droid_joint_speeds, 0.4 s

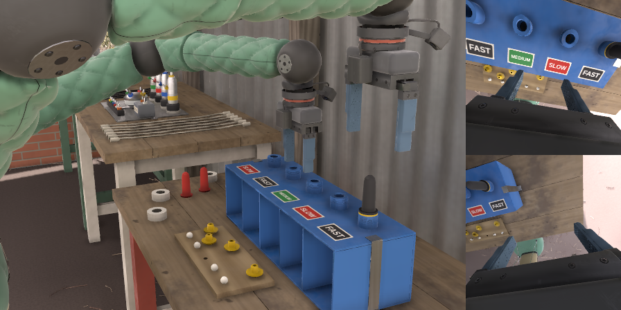R joints -23 133 32 96 128 -88 26, 721 -439 399, 0 0 -100, 0 -100 0, 110. L joints 110 17 -95 89 108 -91 72, 773 -104 252, 1 0 -100, 0 -100 0, 72. Torso joints 478. Base. Camera 237 -1101 611, 35 89 -29, 93 -37 -2

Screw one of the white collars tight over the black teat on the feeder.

[0.00, -0.01, 0.00, 0.00, 0.00, 0.01, 0.00, 0.00, -0.05, 0.42, -0.06, 0.54, -0.09, 0.10, 0.10, 0.34, 0.004, 0.000, 0.000, 0.000]
